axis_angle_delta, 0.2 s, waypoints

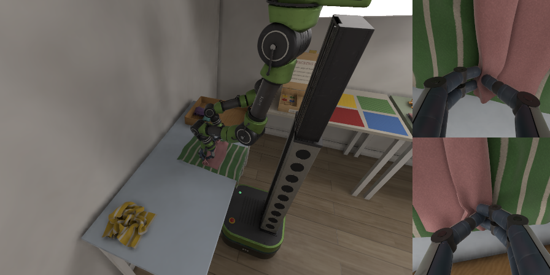R 388 -98 835, 14 0 -99, 99 0 14, 0, tips 0 -3 145, 12 2 147, -12 4 147. L 385 86 835, 14 0 -99, -99 0 -14, 2, tips 0 9 143, 12 -10 145, -12 -11 146. Base. Camera 74 888 1760, 27 -70 -66, -93 -36 0

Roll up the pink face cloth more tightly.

right position: 0.0 0.0 -0.1; thumb: 0.0 1.5 -0.8; index: 0.0 -1.3 -0.6; middle: 0.0 -1.5 -0.7
left position: -0.1 -0.1 0.0; rotation: 0.65 -0.73 -0.20 0.1; gripper: 0.0; thumb: 0.0 -1.0 -0.4; index: 0.0 0.8 -0.3; middle: 0.0 1.0 -0.4
base: 0.0 0.0 0.0
